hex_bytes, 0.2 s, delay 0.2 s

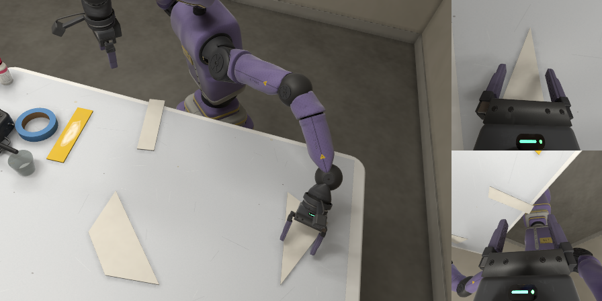R -249 637 751, 0 100 0, -50 0 87, 68. L 253 832 337, -30 71 -64, -90 0 43, 68. Camera 873, 7 81 59, 100 -9 0

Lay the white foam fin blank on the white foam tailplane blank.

80080080080080080000079E808874800800800000
